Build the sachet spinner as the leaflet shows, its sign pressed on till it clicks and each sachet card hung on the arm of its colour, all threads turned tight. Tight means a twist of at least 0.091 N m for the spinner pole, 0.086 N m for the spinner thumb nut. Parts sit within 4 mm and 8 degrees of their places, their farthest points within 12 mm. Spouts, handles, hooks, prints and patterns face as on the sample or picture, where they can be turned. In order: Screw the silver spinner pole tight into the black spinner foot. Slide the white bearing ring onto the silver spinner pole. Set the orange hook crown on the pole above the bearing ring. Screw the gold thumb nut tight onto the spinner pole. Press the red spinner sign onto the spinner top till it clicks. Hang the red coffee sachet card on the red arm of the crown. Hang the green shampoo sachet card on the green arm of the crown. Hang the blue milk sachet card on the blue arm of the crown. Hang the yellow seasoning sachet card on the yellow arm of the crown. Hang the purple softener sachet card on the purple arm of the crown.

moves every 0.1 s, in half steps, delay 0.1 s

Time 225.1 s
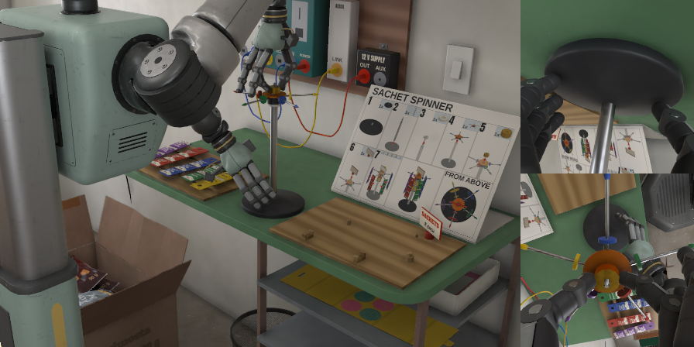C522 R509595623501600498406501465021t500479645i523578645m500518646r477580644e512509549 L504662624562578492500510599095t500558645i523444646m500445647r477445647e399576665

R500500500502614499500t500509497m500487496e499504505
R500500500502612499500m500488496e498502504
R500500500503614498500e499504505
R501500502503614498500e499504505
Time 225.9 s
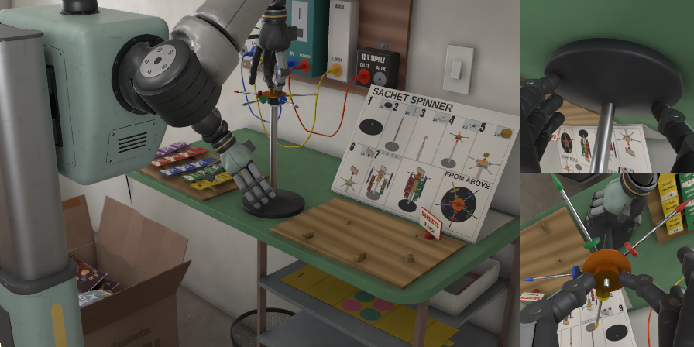C522 R509595623501600498479502598021t500479645i523578645m500518645r477577645e512509549 L504662624562578492500510599095t500557645i523444646m500445647r477445647e399576665

R502500499503614498500
R502500499502610496500e506510506
R502500499502588499500e498502504
R501500497500562500500t500510496m500488496
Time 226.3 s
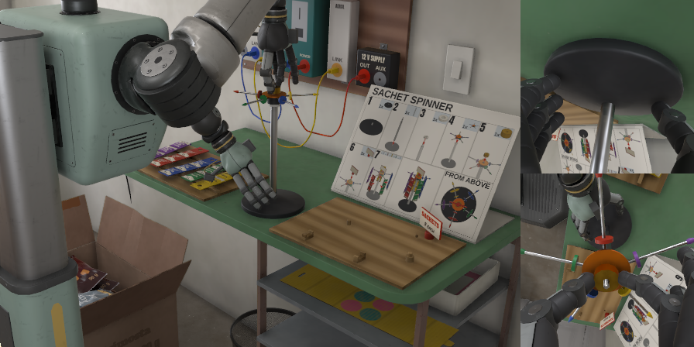C522 R509595623502600498558501582021t500479645i523578645m500518645r477577645e513510549 L504662624562578492500510599095t500557645i523444646m500445647r477445647e399576665

R501500497500534500500
R502500499500512500500
hold
Rt500511496m500486495
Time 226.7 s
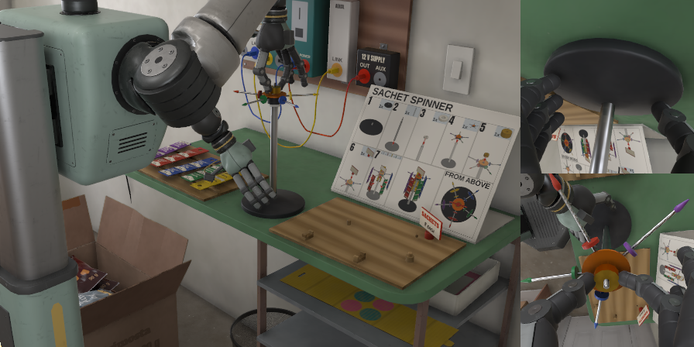C522 R509595623501600498575501566021t500479645i523578645m500518645r477577645e513511550 L504662624562578492500510599095t500557645i523444646m500445647r477445647e399576665

Rt500509497m500489496
R501500497500494500500t500503499m500496499
R501500497500488500500t500499500m500501500
R502498499500472500500
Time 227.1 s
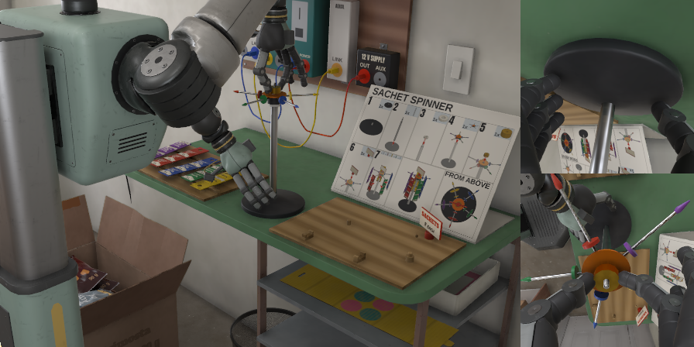C522 R509595623501600498572500570023t500478645i523578645m500519646r477577645e513511550 L504662624562578492500510599095t500557645i523444646m500445647r477445647e399576665

R500500500500452500500t500499500m500501500
R499500498498422501500m500501500e482482497
R499498498498396501500t500498500m500503500
R499498498498388501500t500497500
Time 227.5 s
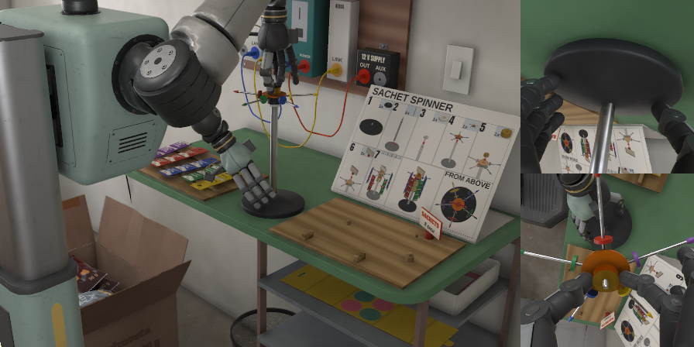C522 R509595623502600498523501597027t500476645i523578645m500520646r477577645e510507549 L504662624562578492500510599095t500557645i523444646m500445647r477445647e399576665

R499500498497386502500e475478497
R501500497497386502500
R501498497498386501500i500509495m500502501r500509495
R499498498499384503500i500514492r500514492e469480495 Lt500499501
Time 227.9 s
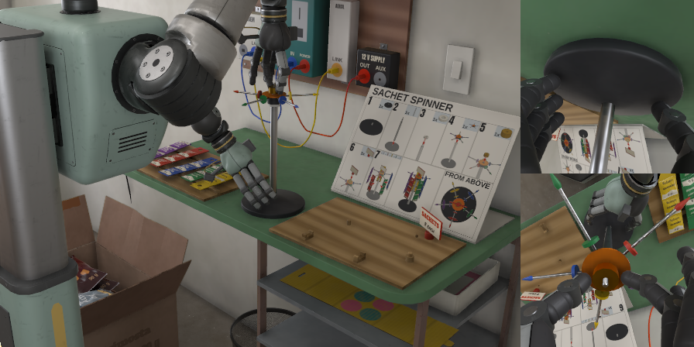C522 R509595623502600498440503580031t500473645i523579645m500522646r477579645e505502547 L504662624562578492500510599095t500557645i523444646m500445647r477445647e399576665

R499498498499386503500i500519488m500502501r500517490
R500498496498384501500i500515490m500502500r500513491
R501500497498386501500i500510492r500510493
R501500497498388501500i500506495r500508494
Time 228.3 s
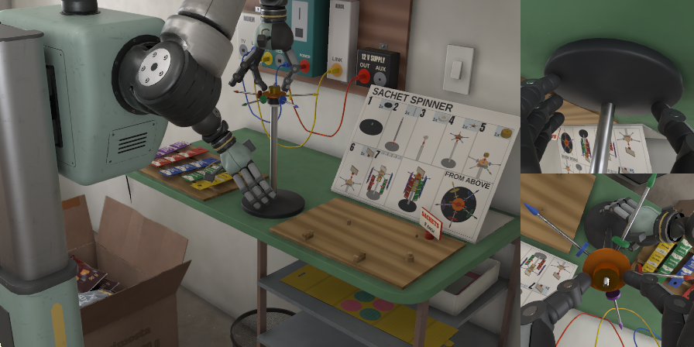C522 R509595623501600499400501506033t500473645i523598633m500525646r477596634e498498546 L504662624562578492500510599095t500557645i523444646m500445647r477445647e399576665

R501500497497390502500i500504497e491498505
R501498497498390501500i500503498r500504497e500502504
R501500497498390501500e504504502
R501498497498390501500e502504503
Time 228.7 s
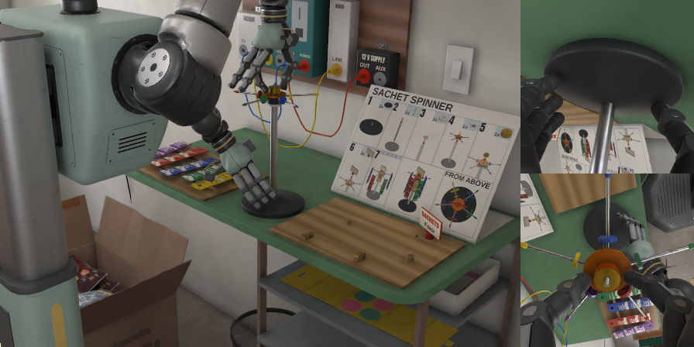C522 R509595623501600498429500430034t500473645i523603629m500525646r477603629e497497546 L504662624562578492500510599095t500557645i523444646m500445647r477445647e399576665

R502498499498392501500e500502504
R502500499498392501500e498500504
R501500497498390501500e498502504
R501500497498388501500e499504503
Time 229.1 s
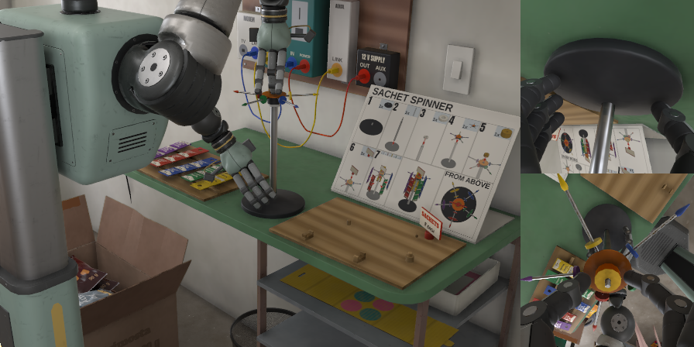C522 R509595623501600498504498400034t500473645i523603629m500525646r477603629e496497546 L504662624562578492500510599095t500557645i523444646m500445647r477445647e399576665

R501498497498390501500e500504504
R502498499497392502500e503504505
R502500499498390501500e503504505 Lt500499500
R500500500498390501500e499502503 Lt500500499
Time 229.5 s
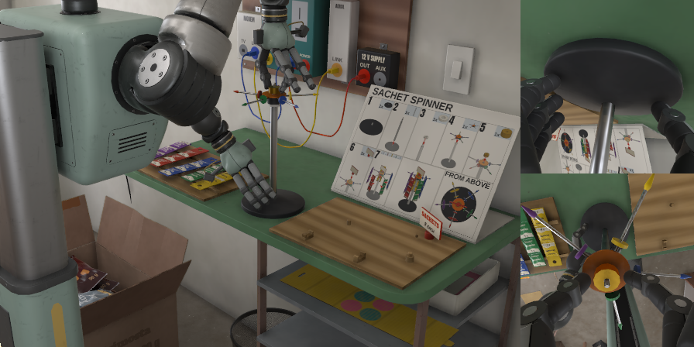C522 R509595623501600498576498436034t500473645i523603629m500525646r477603629e497497546 L504662624562578492500510599095t500557645i523444646m500445647r477445647e399576665

R499498498498390501500e500504504
R501498497498390501500e498502504
R501500497497388502500 Li500501500
R500500500498394501500 Lt500500501
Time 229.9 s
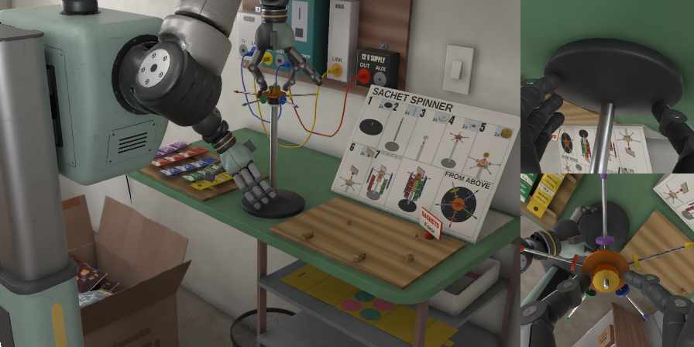C522 R509595623501600498599499515034t500473645i523603629m500525646r477603629e495497546 L504662624562578492500510599095t500558644i523444646m500445647r477445647e399576665

R499498498498416501500e491498505
R499498498498444501500
R502500499500474500500 Lt500499501
hold
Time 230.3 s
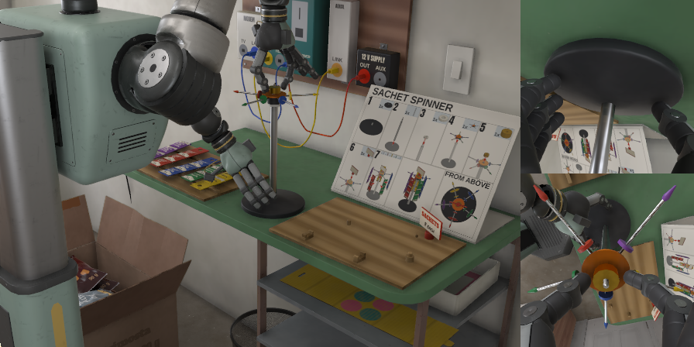C522 R509595623502600498582500557034t500473645i523603629m500525646r477603629e493496546 L504662624562578492500510599095t500558645i523445646m500445647r477445647e399576665

Lt500499501
hold
R501500497501502502500t500503500m500498500
R500500496501506502500t500505500m500496500
R500500496500510500500m500496500
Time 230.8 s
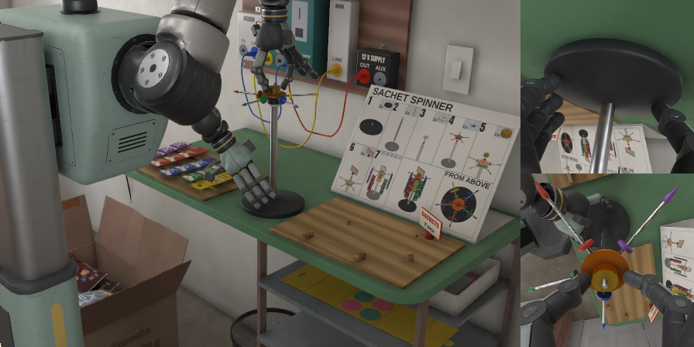C522 R509595623501600499584500555031t500475645i523603629m500524646r477603629e493496546 L504662624562578492500510599095t500557645i523445646m500445647r477445647e399576665

R501498497500514500500t500504500m500496500
R500498500500524500500t500502499m500498499
R500500500500542500500t500506498i500498502m500492497r500498502
R502500499502566499500t500510496i500494505m500486495r500494505e531518505
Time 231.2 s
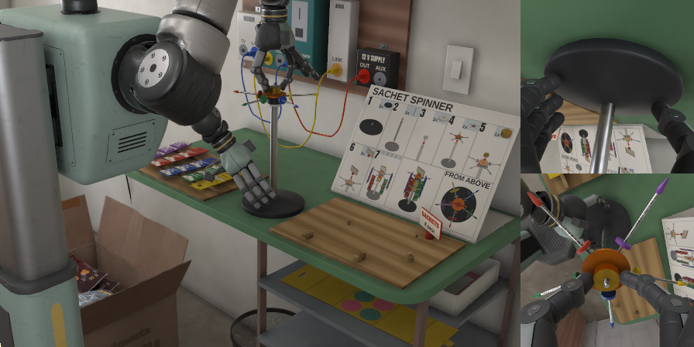C522 R509595623501600498593500537024t500478645i523602630m500520645r477602629e495496546 L504662624562578492500510599095t500557645i523445646m500445647r477445647e399576665

R501500497503590498500t500511496i500492506m500485495r500492506e551530504
R501498497502606499500t500511496i500493506r500493506
R501498497502612499500t500512496i500494505m500484494r500494505
R499498498502614499500i500493505r500493505
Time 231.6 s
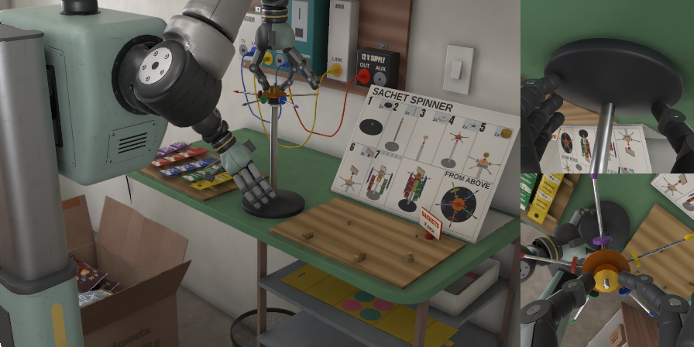C522 R509595623501600498593498463021t500479644i523594636m500518645r477595636e504502547 L504662624562578492500510599095t500557645i523445646m500445647r477445647e399576665

R498498497502612499500r500494504
R498500497502612499500
R498498497502614499500i500501499r500496502
R499498498501612497500r500496502e515520510
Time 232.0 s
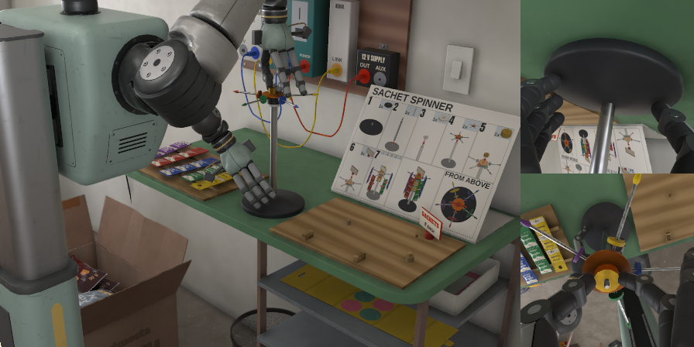C522 R509595623501600498533498406021t500479644i523584643m500518645r477588640e510507548 L504662624562578492500510599095t500557645i523445646m500445647r477445647e399576665

R499500498501614497500r500495503
R499500498502612499500r500495503e506512506
R499498498503614498500e502506503
R499498498503612498500e498502504
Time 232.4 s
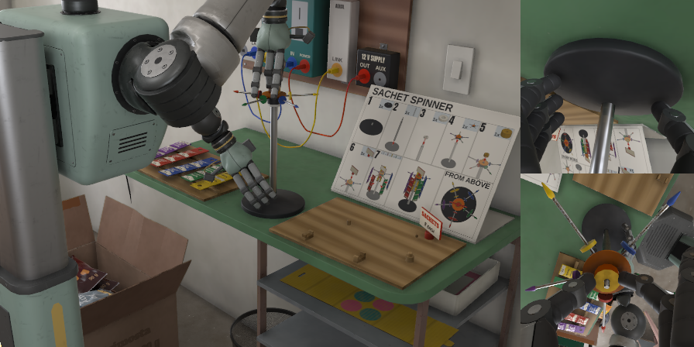C522 R509595622501600498450499414021t500479644i523584643m500518645r477582644e512510549 L504662624562578492500510599095t500557645i523445646m500445647r477445647e399576665

R499500498502614499500e499502505
R499498498502614499500e499502505
R500500500502614499500e498500504
R500500500503614498500e498502504
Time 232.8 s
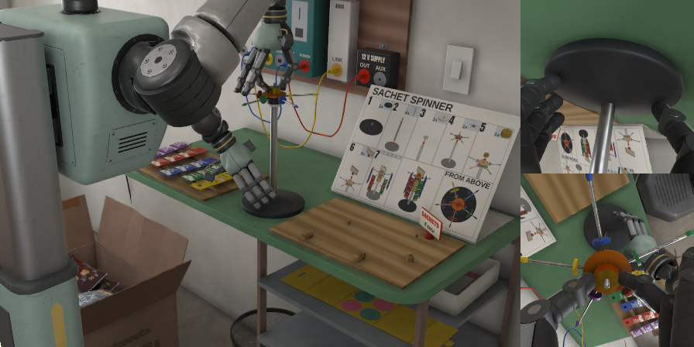C522 R509595623501600498402501482021t500479644i523584643m500518645r477581644e512509549 L504662624562578492500510599095t500557645i523445646m500445647r477445647e399576665

R500498500503614498500e498504504
R500500500502614499500e498502504
R500500500502612499500e496500505
R500498500502612499500e499504505
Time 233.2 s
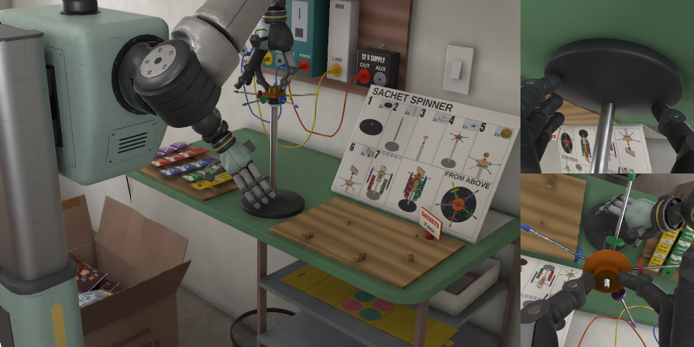C522 R509595623501600498422502562021t500479644i523584643m500518645r477581644e512509549 L504662624562578492500510599095t500557645i523445646m500445647r477445647e399576665

R502498499503614498500e499502503
R502500499502614496500e498500504
R502500499502614499500e499502505
R502500499502614499500e498504504
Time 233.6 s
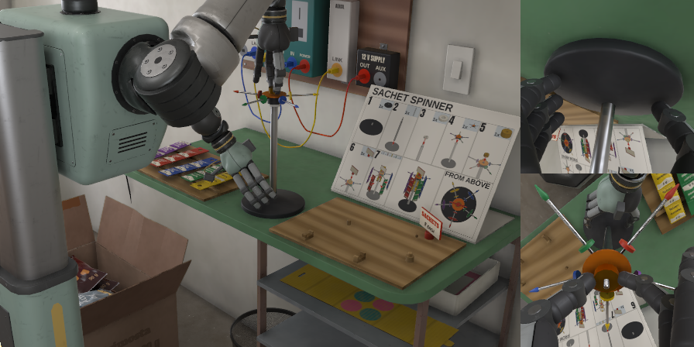C522 R509595623501600498496502600021t500479644i523584643m500518645r477581644e512509549 L504662624562578492500510599095t500557645i523445646m500445647r477445647e399576665

R502500499502614499500
R501500497502604499500e505508504
R501500497502582499500
R501498497502556499500e500504504
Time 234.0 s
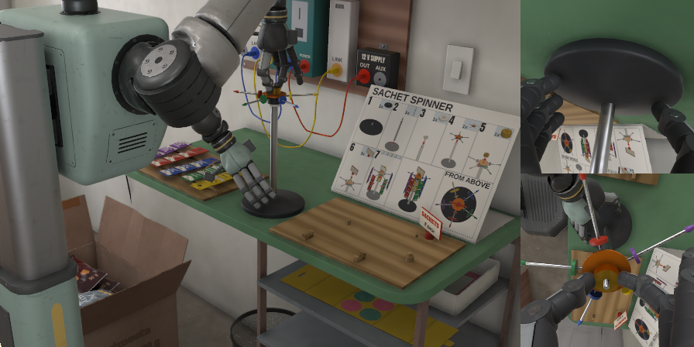C522 R509595623501600498566500575021t500479644i523584643m500518645r477581644e513511550 L504662624562578492500510599095t500557645i523445646m500445647r477445647e399576665

R502500499500526500500 Lt500499500
R501500497500506500500
hold
hold
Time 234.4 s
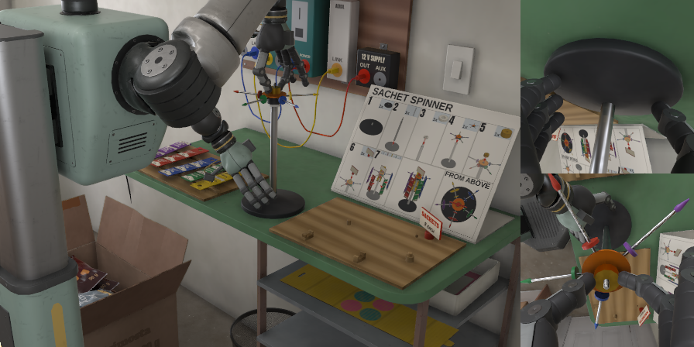C522 R509595623501600498575500567021t500479644i523584643m500518645r477581644e513511549 L504662624562578492500510599095t500557645i523445646m500445647r477445647e399576665

R501498497500496500500t500507498i500503498m500490497
R501498497500488500500t500501500i500501500m500498500
R502500499500472500500t500499500m500501500
R502500499500452500500
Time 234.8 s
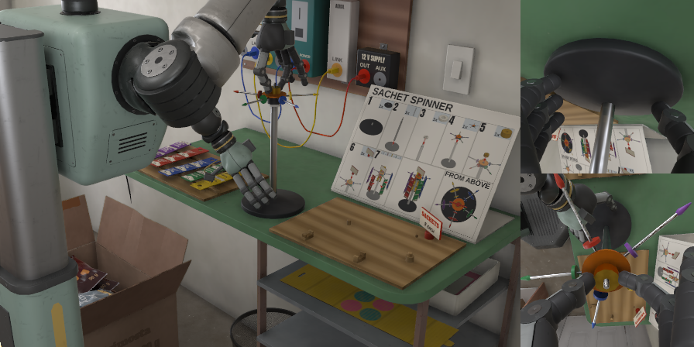C522 R509595623501600498567500574023t500478645i523584643m500519646r477581644e513511549 L504662624562578492500510599095t500557645i523445646m500445647r477445647e399576665

R499500498498422501500t500499500m500501500
R499500498498400501500i500499501m500501500e476478498
R499498498498390501500t500497500i500503498m500504500r500504498 Lt500499501
R499498498498386501500m500503500
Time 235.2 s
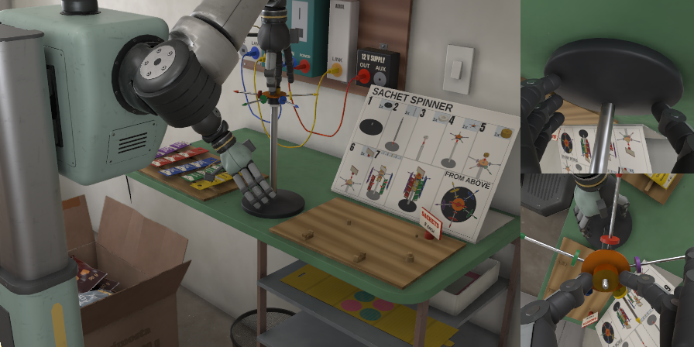C522 R509595623502600498503502600027t500476645i523585643m500521646r477582644e509506548 L504662624562578492500510599095t500557645i523445646m500445647r477445647e399576665

R501498497497388502500e474480499
R501500497497388502500i500504497r500502498
R499500498498388501500i500506496m500501501r500509494
R499498498498388501500i500511493m500502501r500510493e470480497
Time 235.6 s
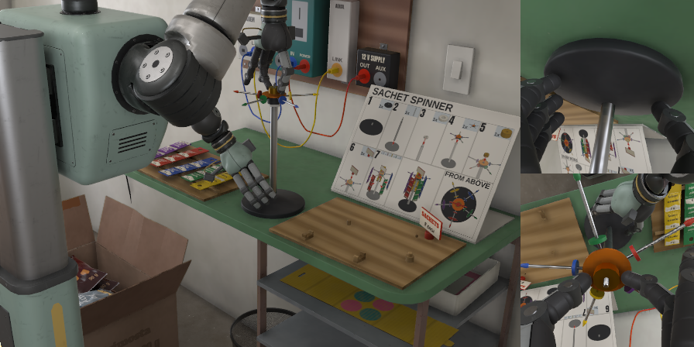C522 R509595623502600498426503568031t500474645i523584643m500523646r477587641e503502547 L504662624562578492500510599095t500557645i523445646m500445647r477445647e399576665

R501498497498388501500t500499500i500517487r500512491
R500500496498388501500i500515489r500510492e491496501
R501500497498388504500i500510492m500501500r500508494
R501500497497386502500i500507494m500501500r500505496e499502503
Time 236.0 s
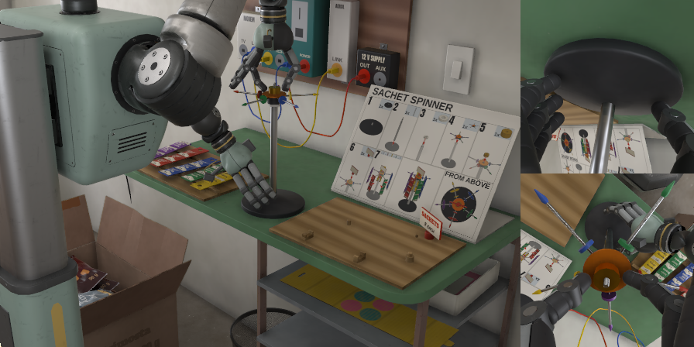C522 R509595623501600498401501489033t500473645i523598634m500524646r477600631e499499546 L504662624562578492500510599095t500557645i523445646m500445647r477445647e399576665

R501498497498388501500e501502502
R501500497498390501500e503502501
R501498497498388501500i500504496r500503498e497500502
R501498497498386501500e497500502
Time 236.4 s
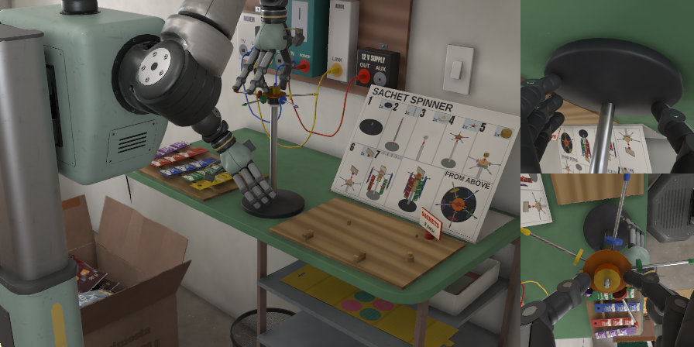C522 R509595623501600498443499418034t500473645i523599632m500525646r477600631e499499546 L504662624562578492500510599095t500557645i523445646m500445647r477445647e399576665

R501500497498388501500r500503498e498502504
R502500499497388502500e500502504
R502500499497388502500e500502504
R502500499498386501500e499504503
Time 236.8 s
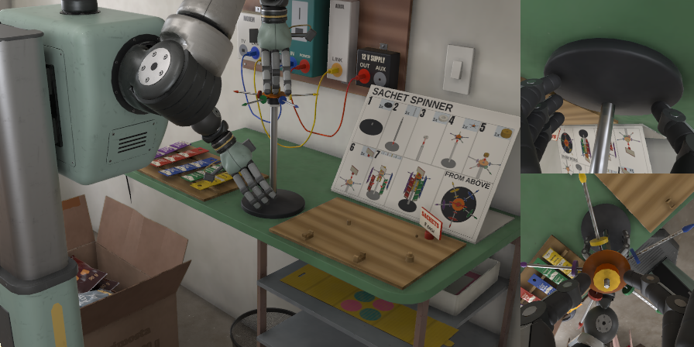C522 R509595623501600498524498403034t500473645i523599632m500525646r477602629e499498546 L504662624562578492500510599095t500557645i523445646m500445647r477445647e399576665

R501500497498386501500e501504502
R499498498498388501500e504504502
R500498500498388501500e505504504
R502500499497388502500e500504504
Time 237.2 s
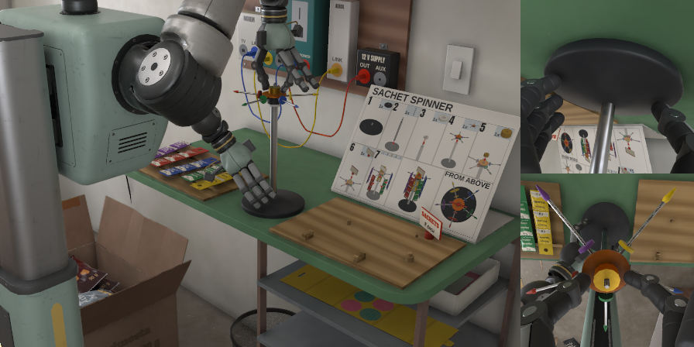C522 R509595623502600498589498455034t500473645i523599632m500525646r477602630e499499546 L504662624562578492500510599095t500557645i523445646m500445647r477445647e399576665

R502500499497386502500
R500498500498392501500e482494501
R499498498498412501500
R501498497498436501500
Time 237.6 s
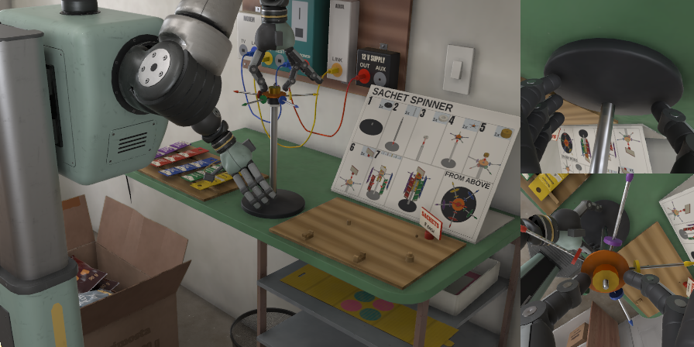C522 R509595623502600498595499531034t500473645i523599632m500525646r477602630e496497546 L504662624562578492500510599095t500557645i523445646m500445647r477445647e399576665

R501500497500466500500
R499500498501490502500
Lt500499500
Lt500500499
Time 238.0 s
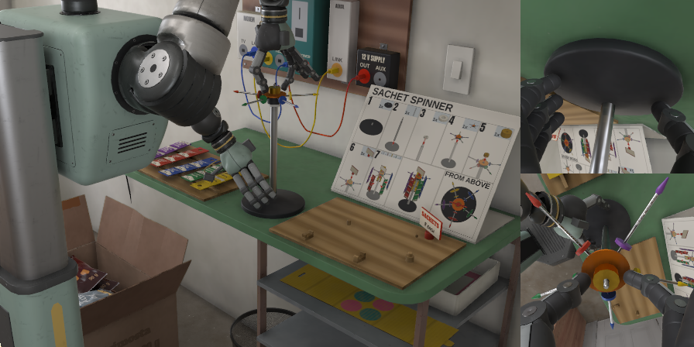C522 R509595623501600498589500546034t500473645i523599632m500525646r477602630e495497546 L504662624562578492500510599095t500557645i523445646m500445647r477445647e399576665

Rt500502500i500503497m500499500
R501498497500504500500t500505500m500495500
R501498497500510500500 Lt500500501
R501500497500514500500t500505500m500495500
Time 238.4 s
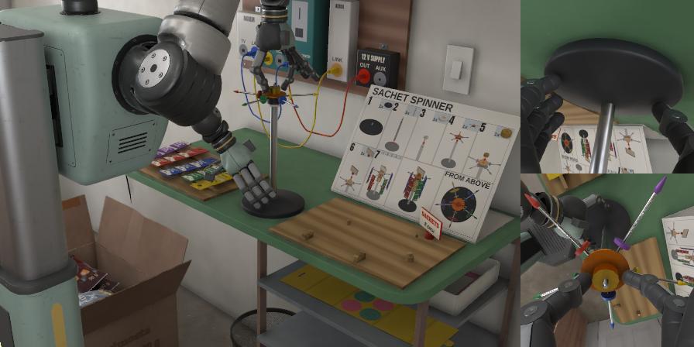C522 R509595623501600498591500542028t500476645i523598633m500522646r477602630e496497546 L504662624562578492500511599095t500558644i523445646m500445647r477445647e399576665

R501500497502518499500t500502499m500497499r500500499 Lt500499501
R501500497502536499500t500503499i500501499m500496498r500498502 Lt500499501
R502500499502558499500i500499501r500496503e523516507
R500500500502582499500t500505499i500498502m500495499r500496503e543528509
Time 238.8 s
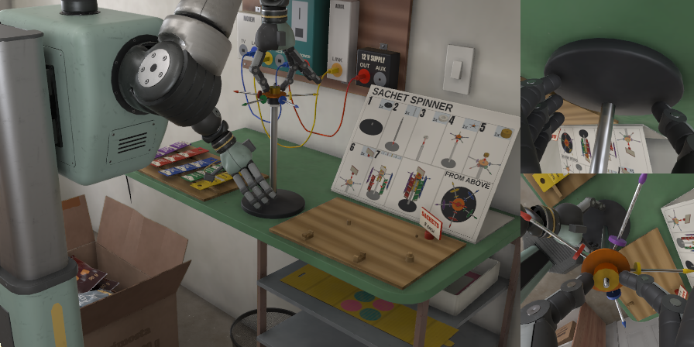C522 R509595623501600498599499516024t500477645i523597634m500519645r477598633e499498546 L504662624562578492500510599095t500558645i523445646m500445647r477445647e399576665

R501500497502600499500i500498502r500496503e548534511
R501500497502606499500r500494504
R501500497502608499500i500498502m500495499r500494504 Lt500499501
R501500497502608499500
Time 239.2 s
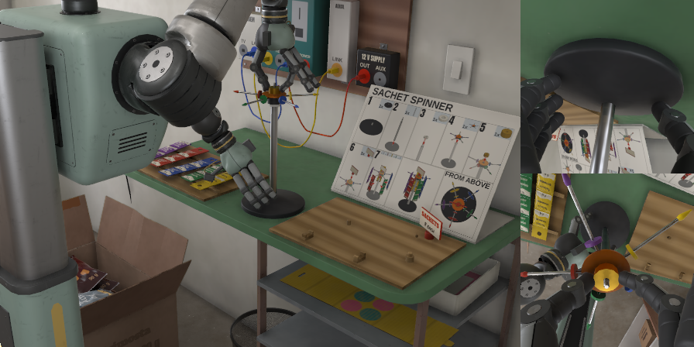C522 R509595623501600498581498442023t500478645i523594636m500519646r477592637e507504547 L504662624562578492500510599095t500557645i523445646m500445647r477445647e399576665

R499500498502608499500r500495503
R499500498502608499500
R499500498502606499500e512518509
R501500497502606499500i500499501r500498501
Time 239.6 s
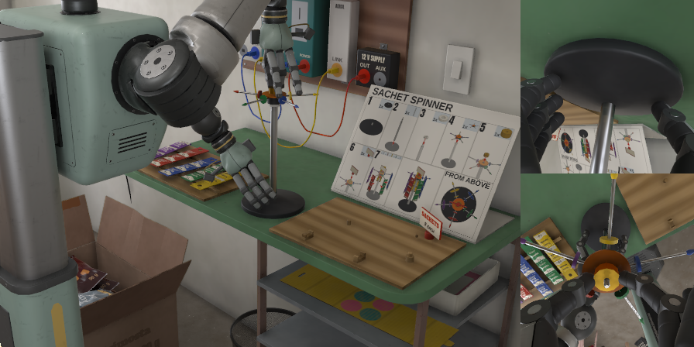C522 R509595623501600498513498401023t500478645i523594637m500519646r477588640e512509548 L504662624562578492500510599095t500557645i523445646m500445647r477445647e399576665

R499500498502608499500e503508505
R499500498502608499500e496500505
R499500498501608497500e493498504
R499500498502608499500e496500505
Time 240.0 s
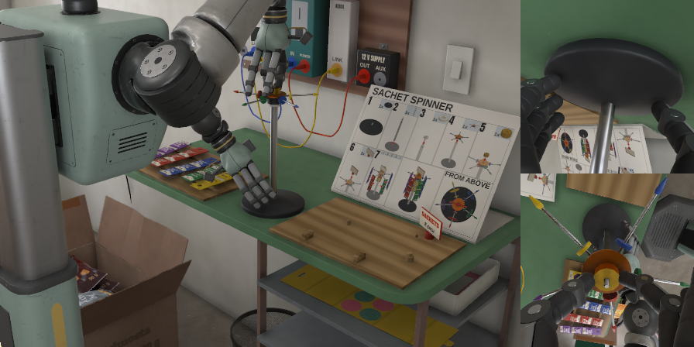C522 R509595623501600498436499423023t500478645i523593637m500519646r477586641e512509549 L504662624562578492500510599095t500557645i523445646m500445647r477445647e399576665

R499500498502608499500e502506503 Lt500499500
R502500499502606499500e500504504
R502500499502606499500e497500502
R499500498503608498500e499502503
